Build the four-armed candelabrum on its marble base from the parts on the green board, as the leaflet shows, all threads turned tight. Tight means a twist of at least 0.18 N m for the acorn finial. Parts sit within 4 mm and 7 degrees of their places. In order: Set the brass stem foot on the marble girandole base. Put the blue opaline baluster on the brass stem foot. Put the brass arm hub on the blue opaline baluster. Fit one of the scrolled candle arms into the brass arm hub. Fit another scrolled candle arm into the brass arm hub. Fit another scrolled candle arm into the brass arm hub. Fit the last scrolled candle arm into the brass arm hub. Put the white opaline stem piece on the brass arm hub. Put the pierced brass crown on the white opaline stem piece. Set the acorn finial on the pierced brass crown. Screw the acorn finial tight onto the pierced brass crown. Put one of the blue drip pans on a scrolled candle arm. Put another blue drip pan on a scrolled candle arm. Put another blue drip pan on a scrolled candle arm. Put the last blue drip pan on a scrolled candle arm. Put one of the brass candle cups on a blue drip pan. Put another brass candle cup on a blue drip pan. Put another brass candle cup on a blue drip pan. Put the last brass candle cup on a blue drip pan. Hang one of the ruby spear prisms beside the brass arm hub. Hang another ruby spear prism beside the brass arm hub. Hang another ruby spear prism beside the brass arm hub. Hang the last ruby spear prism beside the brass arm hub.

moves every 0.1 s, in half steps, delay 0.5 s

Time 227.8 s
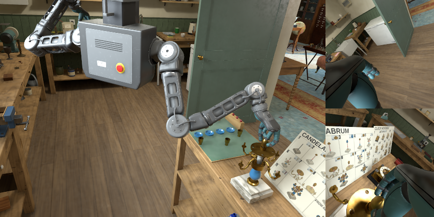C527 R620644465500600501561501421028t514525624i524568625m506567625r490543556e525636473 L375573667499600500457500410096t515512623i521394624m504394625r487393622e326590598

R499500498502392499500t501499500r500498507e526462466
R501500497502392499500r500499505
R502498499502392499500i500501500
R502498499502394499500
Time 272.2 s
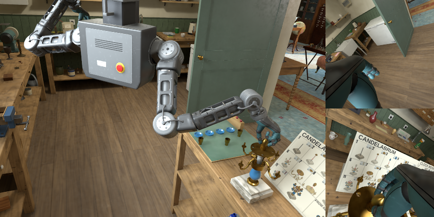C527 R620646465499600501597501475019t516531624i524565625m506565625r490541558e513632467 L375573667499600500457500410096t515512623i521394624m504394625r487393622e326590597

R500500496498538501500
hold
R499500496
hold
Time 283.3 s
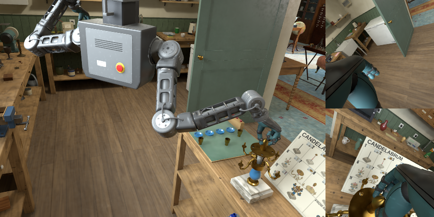C527 R620645466500600501600500498017t508530623i526560625m505565624r490542556e512628463 L375573667499600500457500410096t515512623i521394624m504394625r487393622e326590598

Rt503505499i500497499m500498499
Rt500499500i501501500m500501500
Rt500497500i501503500m500503500
Rt501494500i501509500m500507500r500500501
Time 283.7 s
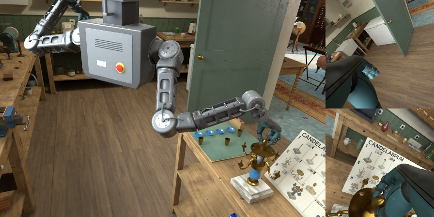C527 R620645466500600501600500501017t509530623i525560625m505564624r489543555e512628462 L375573667499600500457500410096t515512623i521394624m504394625r487393622e326590598

Rt505491501i499513500m500510501r500499505
Rt506493501i498510500m501505501r500499506
Rt505497501i498504500r501499505
Rr501499505
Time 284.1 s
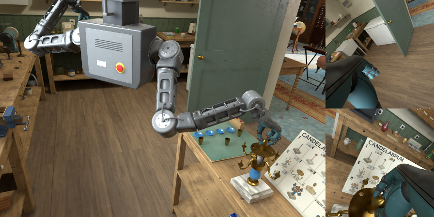C527 R620645466500600501600500501020t508528623i525561625m505565624r489543555e512628462 L375573667499600500457500410096t515512623i521394624m504394625r487393622e326590597

Rt501501500r500499504
R500494500r500499503
R500482500
R500468500r500500501
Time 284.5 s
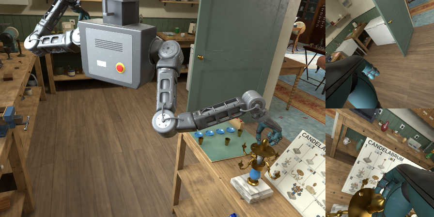C527 R620645466500600501600500501039t512520624i525573625m505574625r489542560e512628462 L375573667499600500457500410096t515512623i521394624m504394625r487393622e326590597

R500456500r500500501
R500456500
R500474500
hold
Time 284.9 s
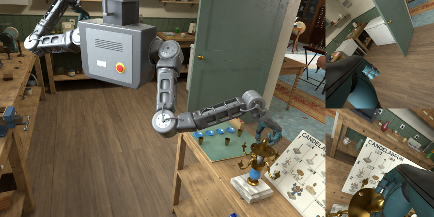C527 R620645466500600501600500501039t514520624i524574625m506573625r490541565e512627462 L375573667499600500457500410096t515512623i521394624m504394625r487393622e326590597

hold
R503510525500494500500t500491500i500509500m500509500
R507522551500488500500t500486500i500514500m500514500
R510534580500482500500
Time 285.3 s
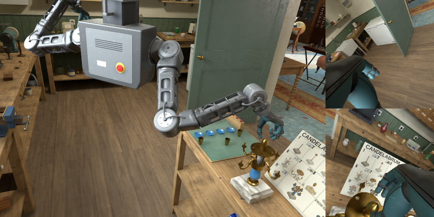C527 R620637466500600501600500501038t515520624i524574625m506573625r490540566e514625460 L375573667499600500457500410096t515512623i521394624m504394625r487393622e326590598

R510542597500478500500m500506500
R505546607500474500500
R500548610500472500500
R492550611500472500500
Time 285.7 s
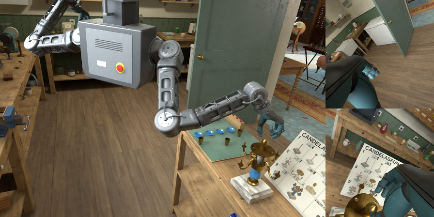C527 R620637467500600501600500502042t514518624i524576625m506575625r490540566e515625460 L375573666499600500457500410096t515512623i521394624m504394625r487393622e326590598

R487550610500474500500
R481550611502472499500
R476552608502472499500
R469552607500472500500
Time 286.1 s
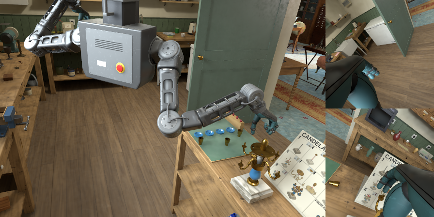C527 R622645486499600501599500517066t514506624i524587625m506587625r490540566e517629463 L375573667499600500457500410096t515512623i521394624m504394625r487393622e326590598

R463552604500472500500
R458552600500470500500
R452554598502470499500
R446554594500470500500
